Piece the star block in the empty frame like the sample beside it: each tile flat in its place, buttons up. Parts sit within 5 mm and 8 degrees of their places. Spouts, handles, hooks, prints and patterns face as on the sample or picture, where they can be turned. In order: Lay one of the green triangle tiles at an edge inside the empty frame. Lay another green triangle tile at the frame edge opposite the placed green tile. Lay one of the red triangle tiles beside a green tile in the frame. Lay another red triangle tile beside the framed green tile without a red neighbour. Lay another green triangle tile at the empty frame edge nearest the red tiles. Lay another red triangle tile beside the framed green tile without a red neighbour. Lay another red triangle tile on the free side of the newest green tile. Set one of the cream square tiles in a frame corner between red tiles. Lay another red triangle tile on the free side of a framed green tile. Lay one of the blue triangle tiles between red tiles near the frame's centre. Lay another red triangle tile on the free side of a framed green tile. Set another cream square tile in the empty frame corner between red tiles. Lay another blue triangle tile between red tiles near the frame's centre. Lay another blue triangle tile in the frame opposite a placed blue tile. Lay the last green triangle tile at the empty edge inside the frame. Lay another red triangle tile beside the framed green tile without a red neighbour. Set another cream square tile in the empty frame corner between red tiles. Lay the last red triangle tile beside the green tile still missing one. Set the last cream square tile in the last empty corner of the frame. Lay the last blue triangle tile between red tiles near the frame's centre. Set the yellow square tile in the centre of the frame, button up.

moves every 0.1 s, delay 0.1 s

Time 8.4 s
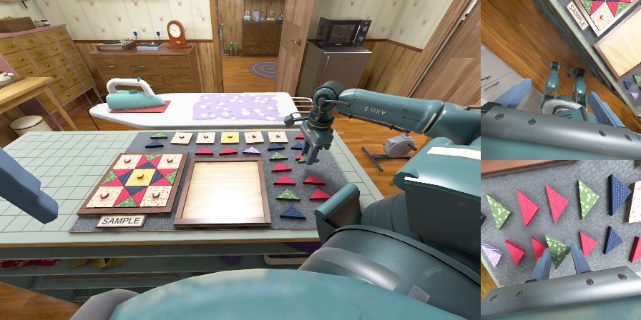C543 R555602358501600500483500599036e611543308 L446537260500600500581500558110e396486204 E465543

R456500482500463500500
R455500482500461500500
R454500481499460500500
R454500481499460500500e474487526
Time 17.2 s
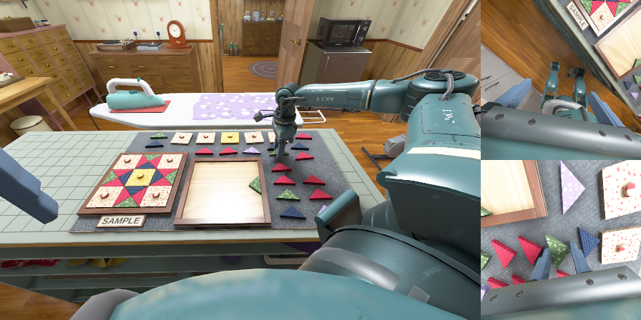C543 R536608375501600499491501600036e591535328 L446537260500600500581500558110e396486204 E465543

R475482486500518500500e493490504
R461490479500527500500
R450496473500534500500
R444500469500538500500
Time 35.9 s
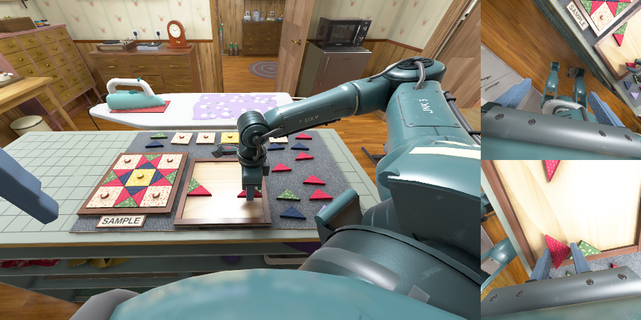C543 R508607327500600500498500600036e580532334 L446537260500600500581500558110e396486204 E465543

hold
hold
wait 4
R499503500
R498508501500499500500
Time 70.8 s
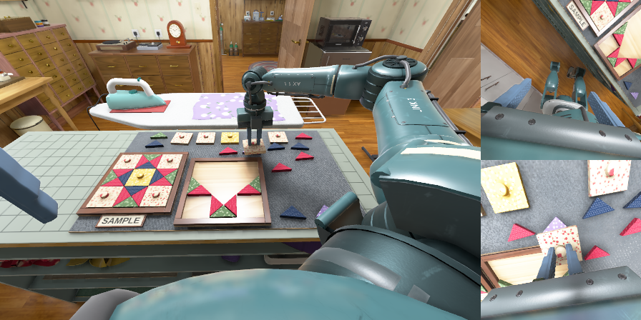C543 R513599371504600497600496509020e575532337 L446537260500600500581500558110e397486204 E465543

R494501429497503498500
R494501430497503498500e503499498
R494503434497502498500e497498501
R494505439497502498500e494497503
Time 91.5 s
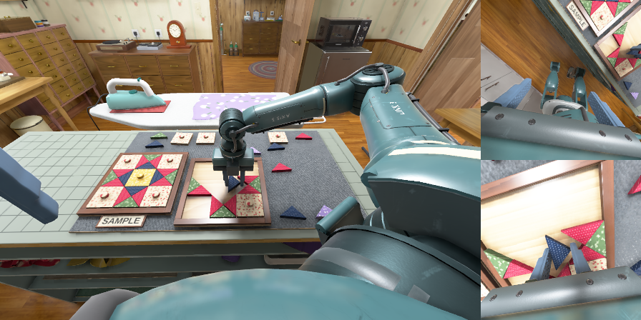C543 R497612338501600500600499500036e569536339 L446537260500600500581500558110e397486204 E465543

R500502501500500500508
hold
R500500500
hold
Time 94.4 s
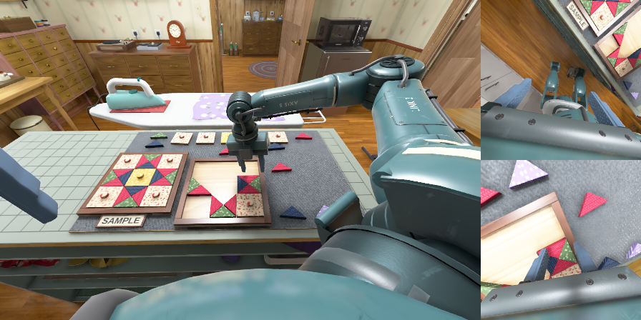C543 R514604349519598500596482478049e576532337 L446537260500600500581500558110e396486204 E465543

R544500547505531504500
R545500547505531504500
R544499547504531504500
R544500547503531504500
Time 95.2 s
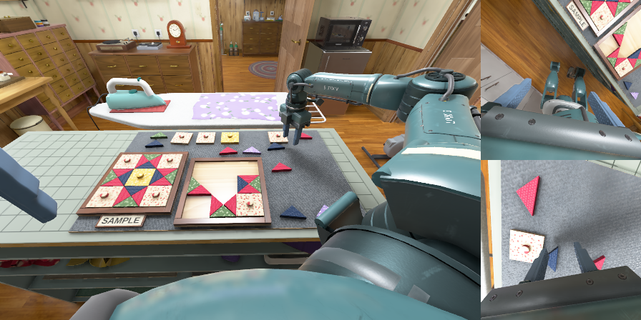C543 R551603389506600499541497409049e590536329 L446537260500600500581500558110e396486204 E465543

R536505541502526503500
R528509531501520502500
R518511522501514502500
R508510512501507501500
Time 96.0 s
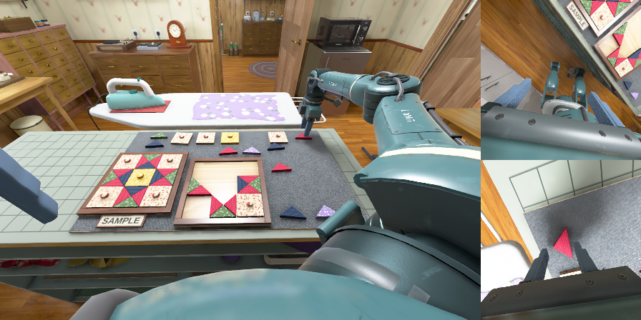C543 R569609409500600499497499400049e577540336 L446537260500600500581500558110e396486204 E465543

hold
hold
R500504499
R500508499
R500512500500501500500
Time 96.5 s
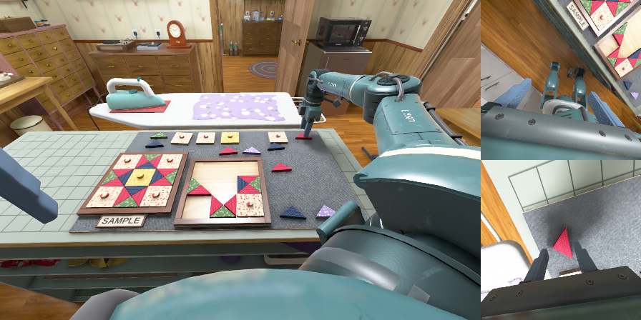C543 R569610409500600499497499400049e577540336 L446537260500600500581500558110e396486204 E465543

R499513501
R499512500
R500508500
hold
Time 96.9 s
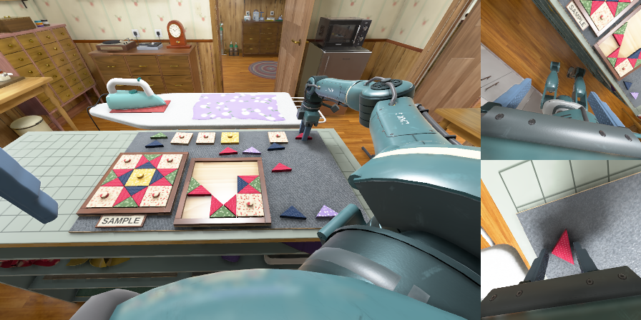C543 R569615409500600499496499400049e576542337 L446537260500600500581500558110e396486204 E465543

R500501500
hold
R500500500500500500484
hold
hold
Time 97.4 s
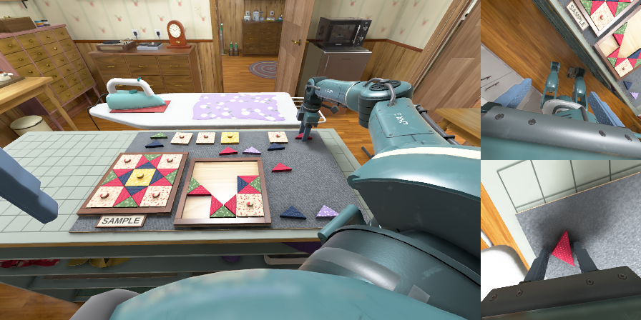C543 R569615409500600499497499400048e576542337 L446537260500600500581500558110e396486204 E465543

hold
hold
hold
hold
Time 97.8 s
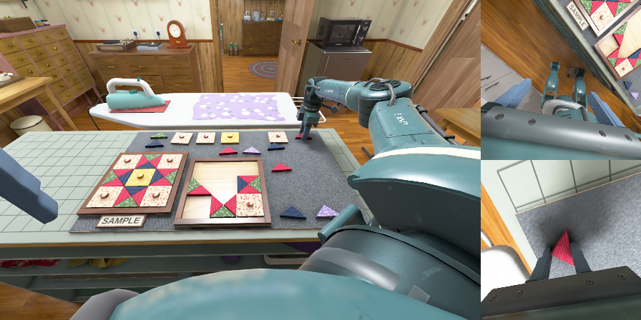C543 R569615409500600499497499400036e576542337 L446537260500600500581500558110e396486204 E465543

hold
R500493500
R500485500
R499477499500499500500
R496473497500496500500
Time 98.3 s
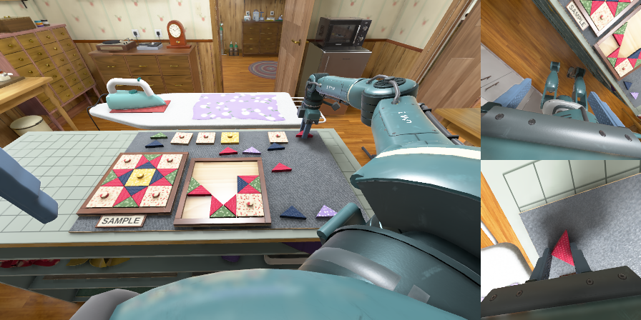C543 R569610409500600499497499400036e577540336 L446537260500600500581500558110e396486204 E465543

R488475493500489500500
R480482487500481500500
R468490481500470500500
R459497476500462500500
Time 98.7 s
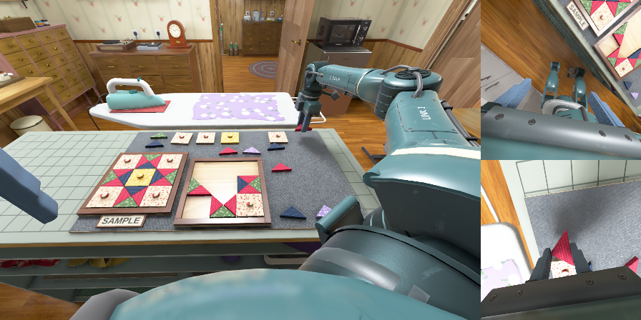C543 R560602403500600500525500403036e583536333 L446537260500600500581500558110e396486204 E465543

R454500473500458500500
R453500472500457500500e502494498
R452500471500456500500
R452500471499456500500
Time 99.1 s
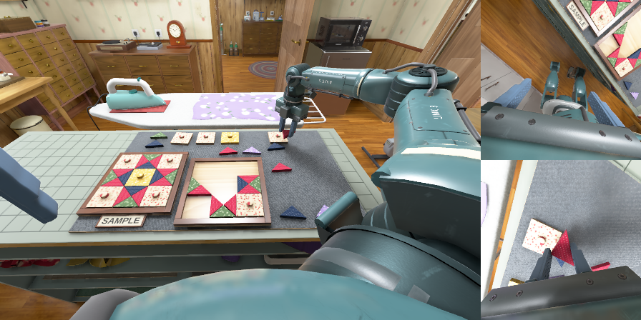C543 R543602393501600500572500430036e585535332 L446537260500600500581500558110e396486204 E465543

R452500472499456500500
R452501472499456501500
R452500472500456501500
R452500472500456500500
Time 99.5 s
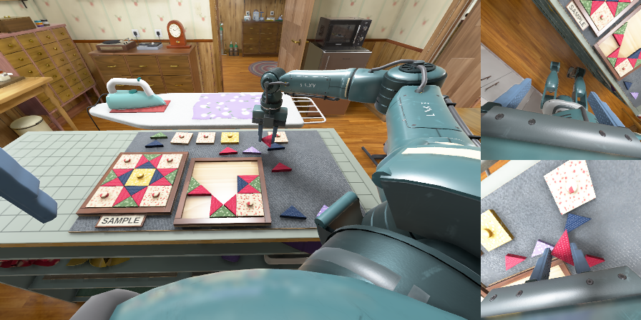C543 R523602381500600499599500489036e581534334 L446537260500600500581500558110e396486204 E465543

R452500471500456500500
R452500471500456500500e474495510
R453500472500456500500e470493510
R452500472500456500500
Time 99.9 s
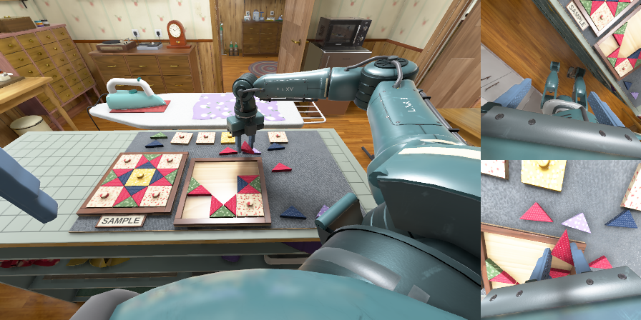C543 R500602367501600500581499559036e568532339 L446537260500600500581500558110e396486204 E465543

R452500472499456500500
R453500472499457501500
R455503473500459501500
R459507475500462501500
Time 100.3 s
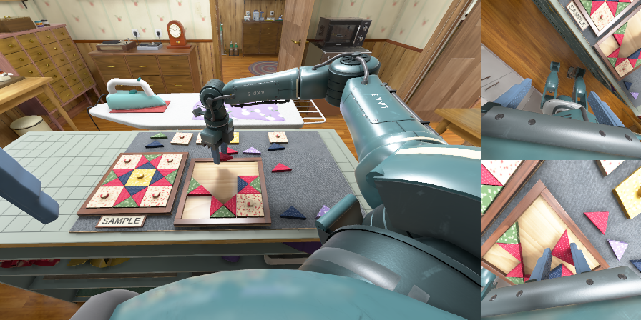C543 R483602356501600499537500593036e556532342 L446537260500600500581500558110e396486204 E465543

R469511481500471500500
R479513488500480500500
R489511494500489500500
R496509498
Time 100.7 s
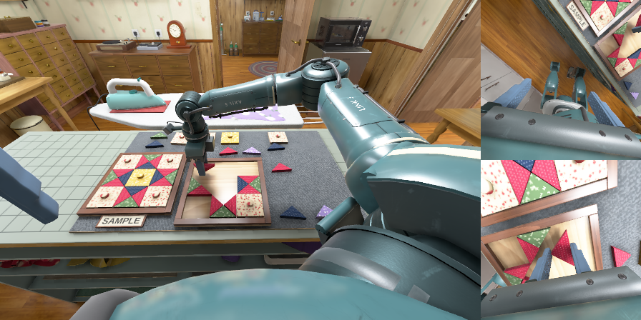C543 R471607349501600500499500600036e544534343 L446537260500600500581500558110e396486204 E465543

hold
hold
R500500500
hold
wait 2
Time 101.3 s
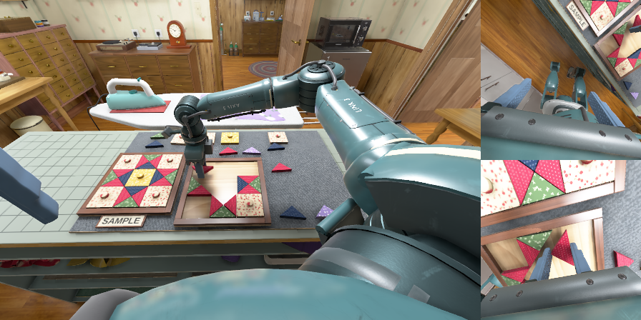C543 R470608349501600500498500600036e542535343 L446537260500600500581500558110e396486204 E465543

hold
R500504500
R500509499501500500500
R501512499
R500511500e498503500
R500508501e498501500
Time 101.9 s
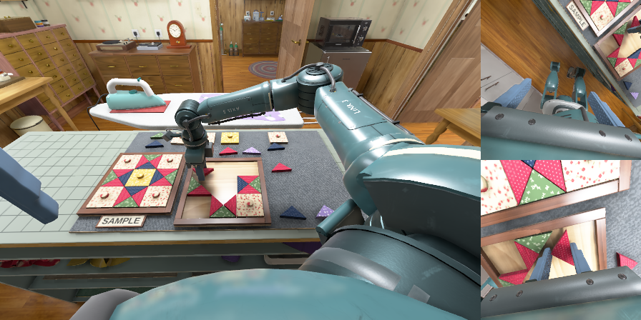C543 R470611348501600501498499600036e542537343 L446537260500600500581500558110e396486204 E465543

R500505500500500500510e498501500
R500503499500500500508
hold
hold
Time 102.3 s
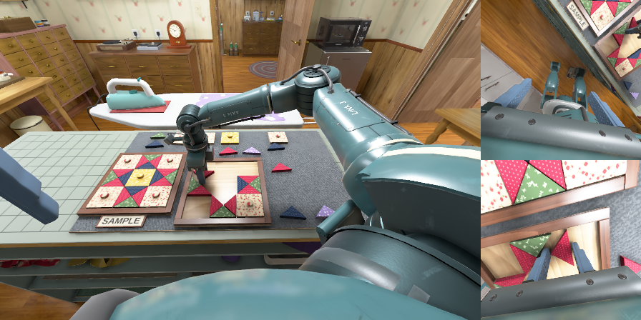C543 R470614348501600500498500600046e541537343 L446537260500600500581500558110e396486204 E465543

hold
hold
R500496500492500501500
R500494500484500501500
R500495500484500500500
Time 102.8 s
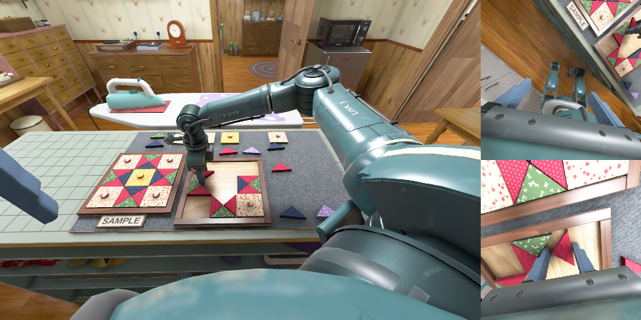C543 R470613348501600496498504600044e542538343 L446537260500600500581500558110e396486204 E465543

R500497497487499500500
R500498493493500500500
R500499491
R501500490
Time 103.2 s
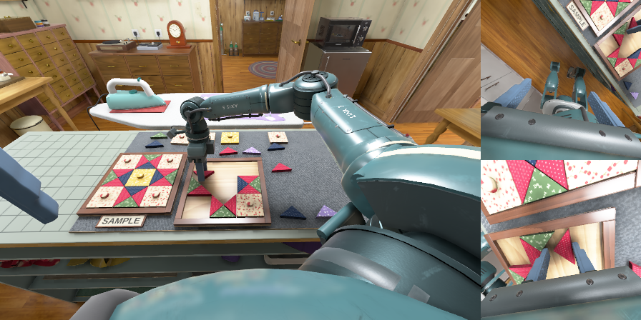C543 R470612347501597478498522597044e541540343 L446537260500600500581500558110e396486204 E465543

R501500491500500500500
R500500492
R500500493
R500500494
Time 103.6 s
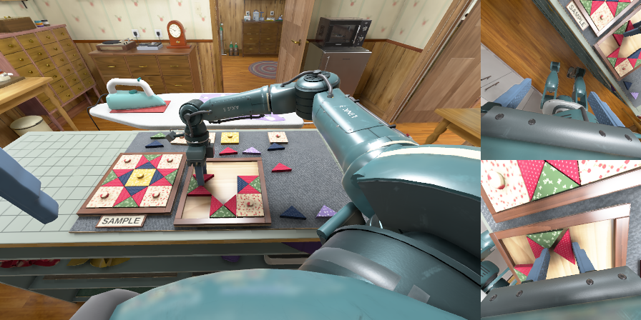C543 R471612343501597478498522597044e542540343 L446537260500600500581500558110e396486204 E465543

R499500496
R499500498
hold
hold
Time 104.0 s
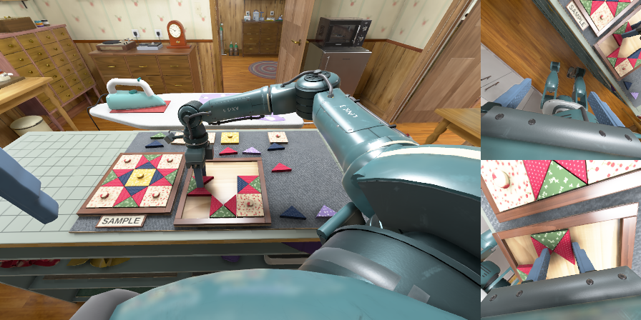C543 R470612341501597478498522597044e542540343 L446537260500600500581500558110e396486204 E465543

hold
R500496502
R501491503
R503486504500501499500
R507484506500504499489
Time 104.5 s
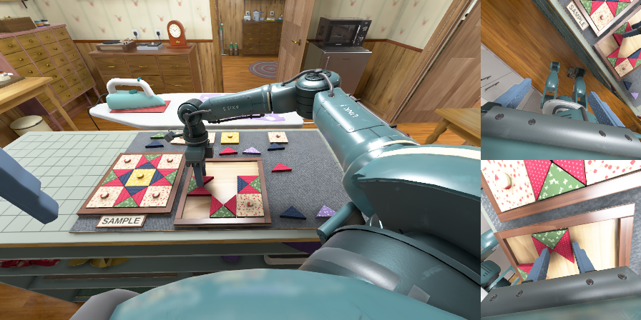C543 R471609342501597478498522597044e543538343 L446537260500600500581500558110e396486204 E465543

R516486513501510498500
R527490521503516497500
R537495531504522495500e528490498
R544498539504527495500
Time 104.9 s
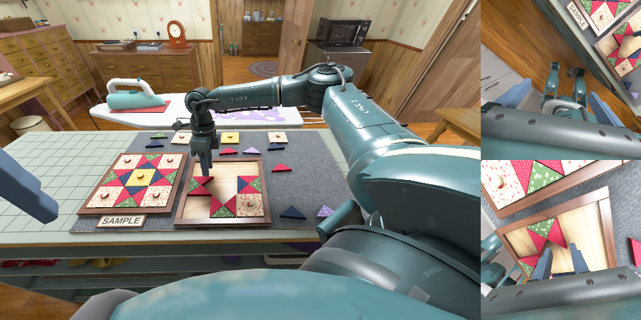C543 R477604347501598479512520597033e549536343 L446537260500600500581500558110e396486204 E465543

R547499542504529495500
R548500543504530495500
R548500543504530495500
R548500542504529496500
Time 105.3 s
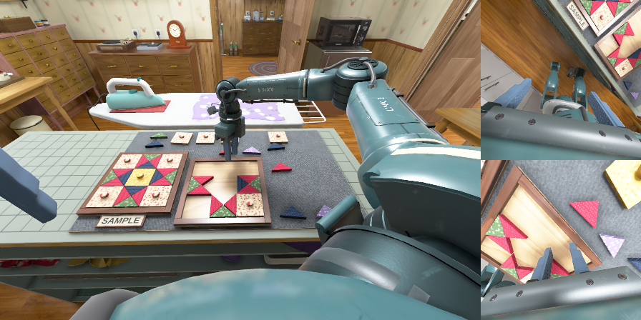C543 R499603367500599486557511581033e565534340 L446537260500600500581500558110e396486204 E465543

R547500542504529497500
R548501543505530497500
R548501542505530497500e512500496
R547500542504530498500e507498497
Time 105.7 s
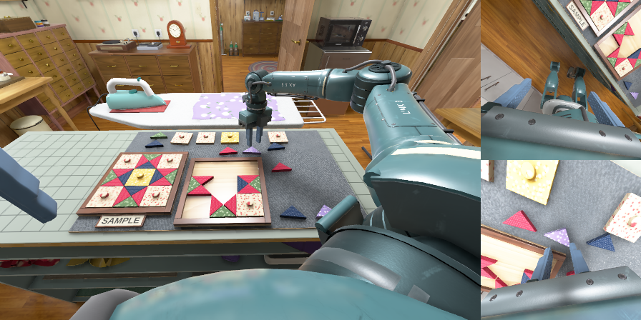C543 R519604385500600492587504550033e572535338 L446537260500600500581500558110e396486204 E465543

R545500540504528499500
R540502536504525499500
R532504528503520499500
R521504519502513499500
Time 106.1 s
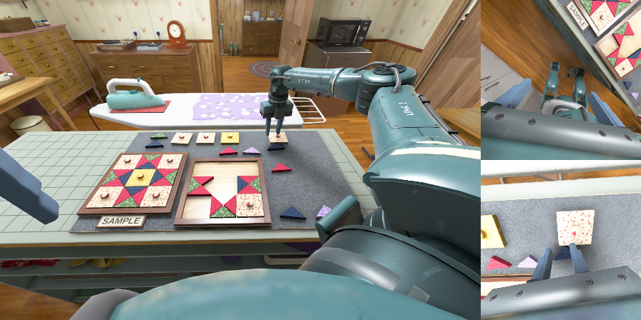C543 R535604400500600497599501516033e573536338 L446537260500600500581500558110e396486204 E465543

R510503510502507499500
R503502504
hold
hold
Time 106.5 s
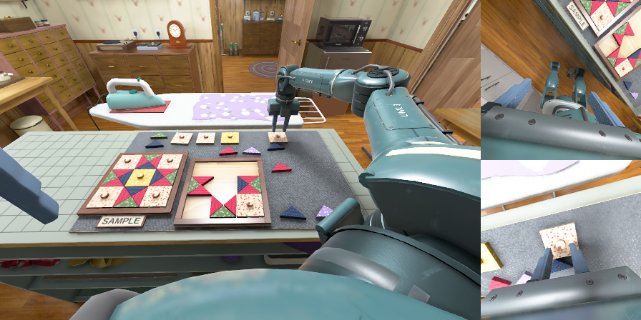C543 R541606405500600499600500503033e571537338 L446537260500600500581500558110e396486204 E465543

hold
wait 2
R500504500
R500508500
R500512500
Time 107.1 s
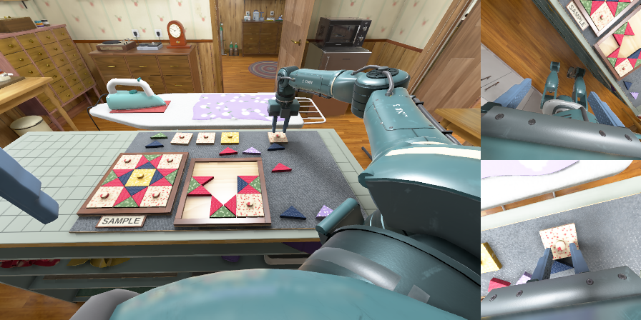C543 R541607405501600500600499503033e571537338 L446537260500600500581500558110e396486204 E465543

R500514500
R499512500
R499507500
R500503500
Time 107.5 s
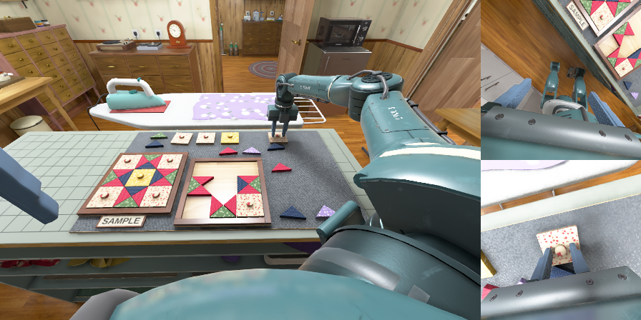C543 R541612405501600499600499503033e570539339 L446537260500600500581500558110e396486204 E465543

R500501500
hold
R500500500500500500484
R500500500
hold
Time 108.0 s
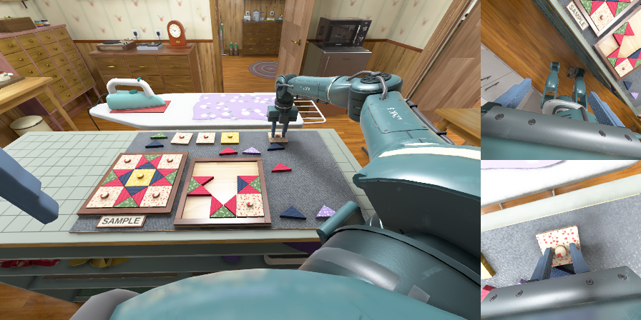C543 R541612405501600499600499503032e570540339 L446537260500600500581500558110e396486204 E465543

hold
hold
hold
R500494500500500500497
R500486500500500500497
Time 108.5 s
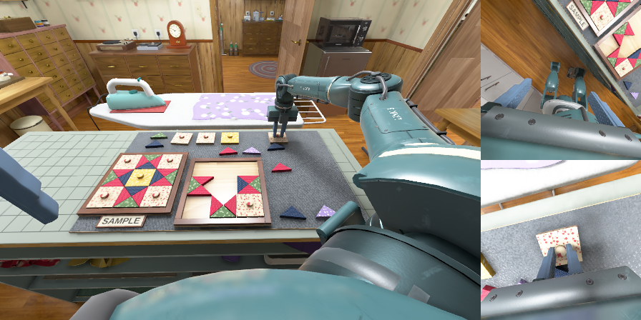C543 R541612405501600499600499503020e570539339 L446537260500600500581500558110e396486204 E465543

R499478498500500500497
R497475495500500500497
R490477487499500500497
R481483478499500501497
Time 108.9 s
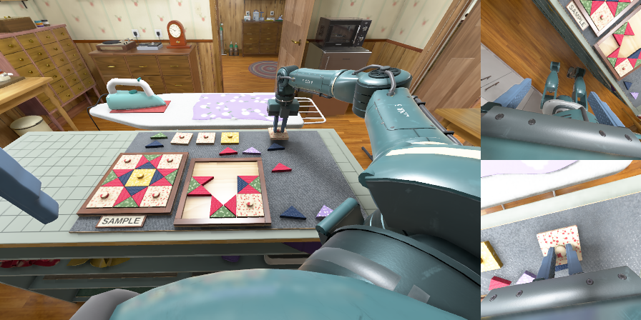C543 R540603404500600500600500503020e573535338 L446537260500600500581500558110e396486204 E465543

R471491465499500501497
R463497455498500501497
R459500450498500501497e509495495
R458501449498500502497e503493498
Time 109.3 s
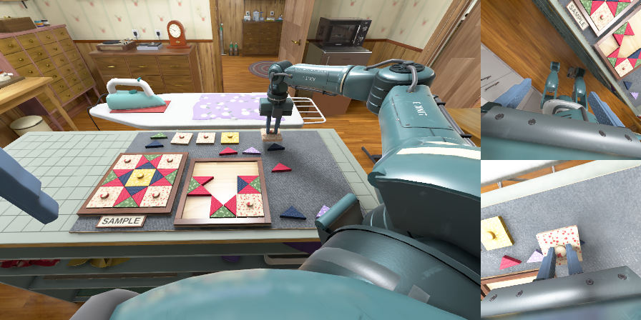C543 R527600388499600498600501503020e579533335 L446537260500600500581500558110e396486204 E465543

R457501448498501502497e499496500
R456500447498501501497e493497503
R455500447498500501497
R455500447498500502497
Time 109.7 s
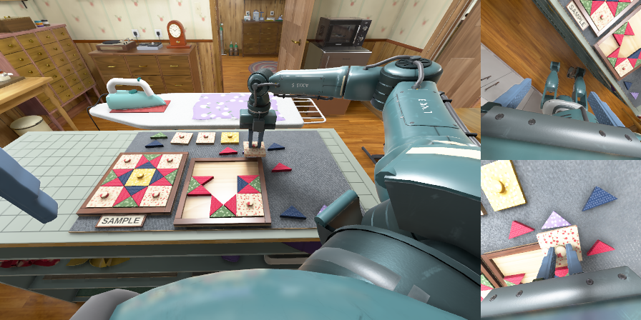C543 R511599368497600496600503502020e578532335 L446537260500600500581500558110e396486204 E465543

R456501447498500502500
R456501448498500502500
R456501448498500502497e465495510
R457501448e461493509
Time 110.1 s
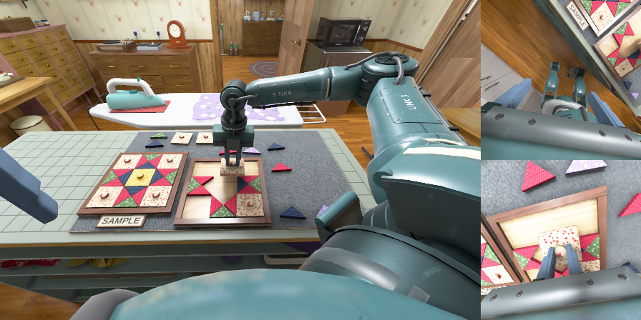C543 R493599346495600495600505502020e569531339 L446537260500600500581500558110e396486204 E465543

R459502451498500502497e459494507
R462504455498500502497e459498505
R471506465e466501503
R481507476
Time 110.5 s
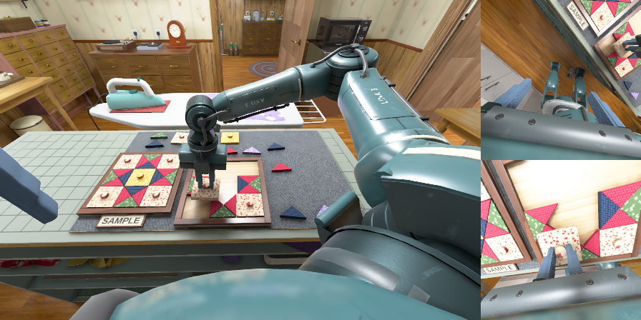C543 R474601323493599492600507502020e548529342 L446537260500600500581500558110e396486204 E465543

R490507488
R496505496
R500503500499500501497
hold
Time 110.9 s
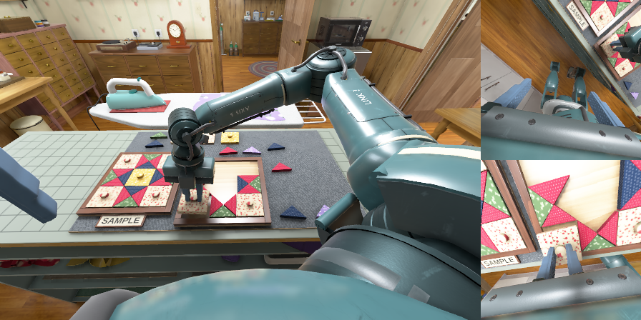C543 R470603318493599492600508502020e544529342 L446537260500600500581500558110e396486204 E465543

R500500500500500500497
hold
R500500501500500500497
R501500501500500500497
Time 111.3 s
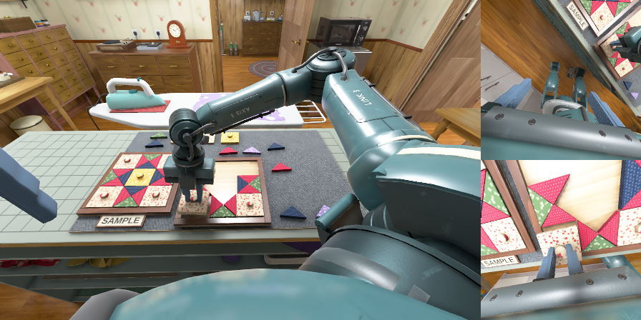C543 R470603318492599491600508502020e545530342 L446537260500600500581500558110e396486204 E465543

R500500500500500500497
R500500500500500500497
R500500500500500500497
R500500500500500500497
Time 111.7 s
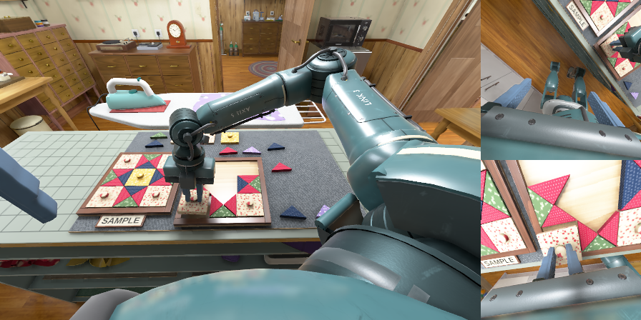C543 R470603318492599491600508502020e545530342 L446537260500600500581500558110e396486204 E465543

R500501500500500500497
R500504500500501500497
R500508500
R500509500
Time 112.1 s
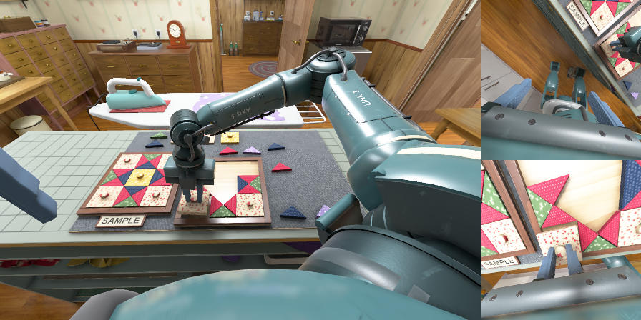C543 R470605318492599491600508501020e545531342 L446537260500600500581500558110e396486204 E465543

R500508500
R501505502
R502502503
R502501502501500499500
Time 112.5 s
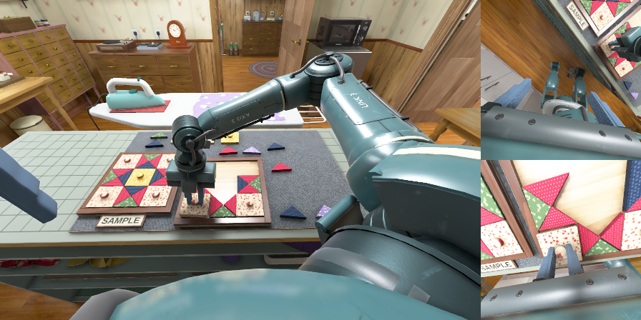C543 R471607319492599491600508501020e545532342 L446537260500600500581500558110e396486204 E465543

R501502501502500498500
R500504500503500497500
R499506499505500496497
R499506499505500495497
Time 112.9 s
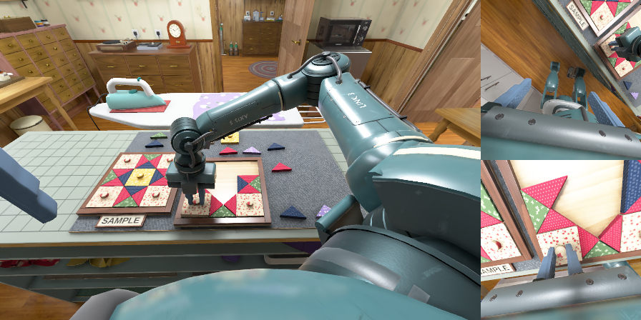C543 R471609319496600496600504502020e542531342 L446537260500600500581500558110e396486204 E465543

R499505499504500496513
R499503499502500498500
hold
hold
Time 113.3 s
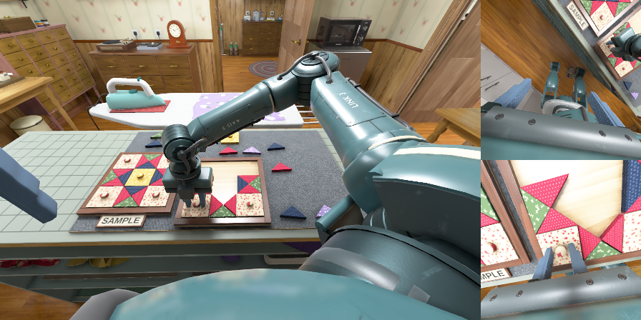C543 R471610318500600500600500502033e538531342 L446537260500600500581500558110e396486204 E465543

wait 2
R500497500
R501493500
R503489503500501500500
R506487507500504500516
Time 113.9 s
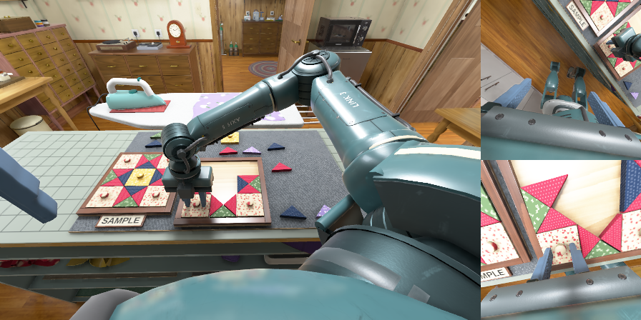C543 R471608318500600499600500502033e539530342 L446537260500600500581500558110e396486204 E465543

R515488516500509500500
R525491526500515499500
R534495537500521499500
R541498544500526500500e548500495
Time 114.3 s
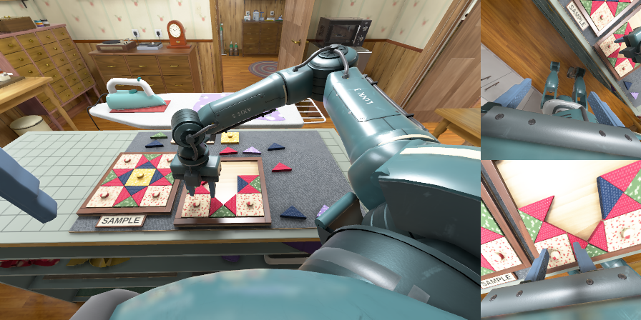C543 R477604325500600500599500489049e547529342 L446537260500600500581500558110e396486204 E465543

R544500548500528500500e548501492
R545500549500528500500e543503490
R544500547500527499500e539505489
R545500548500528499500e532504489
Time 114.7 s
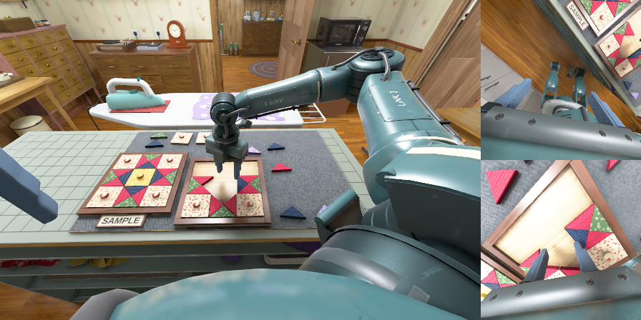C543 R497604347500600499585500447049e571530338 L446537260500600500581500558110e396486204 E465543

R545500548500528500500
R544500548500528500500
R544500548500528500500
R544500547501527499500
